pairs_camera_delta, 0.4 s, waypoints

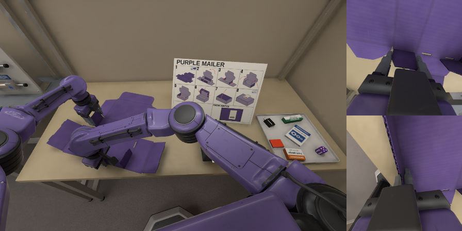R -298 203 640, -8 59 81, 25 -77 59, 7. L -393 11 752, 1 60 80, -25 77 -58, 64. Base. Head -16 52. Camera 644, 0 -62 -79

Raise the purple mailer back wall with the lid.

R: position x=-1 y=+2 z=+2 rotation rx=-0.6 ry=+0.0 rz=+0.0 grip=-3 | L: position x=-3 y=+6 z=-4 rotation rx=+9.6 ry=+2.0 rz=-1.6 grip=-10 | base forward=+0 left=+0 turn_left=+0.0 | head pan=+0.2 tilt=-0.1
